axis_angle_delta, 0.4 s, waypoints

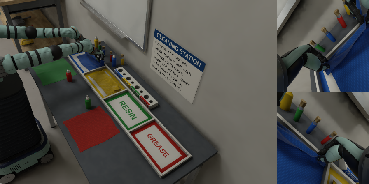R 767 -107 44, 7 5 -100, 100 -4 6, 1, tips 9 29 105, 18 37 104, 3 49 105. L 754 60 52, 5 0 -100, -100 4 -5, 0, tips 13 -26 105, 18 -39 105, 3 -38 106. Base. Camera 95 -1402 1066, 47 56 -68, 80 -60 7

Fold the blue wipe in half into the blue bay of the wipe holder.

right position: -1.4 -0.1 -0.2; rotation: 0.08 1.00 0.00 3.4; gripper: 0.0; thumb: 0.4 0.3 -0.1; index: 0.0 -0.1 0.0; middle: 0.0 0.0 0.0
left position: -1.6 -0.2 -0.5; rotation: 0.02 1.00 0.01 4.9; gripper: 0.0; thumb: -0.1 -0.5 -0.1; index: 0.0 0.2 0.0; middle: 0.0 0.1 -0.1
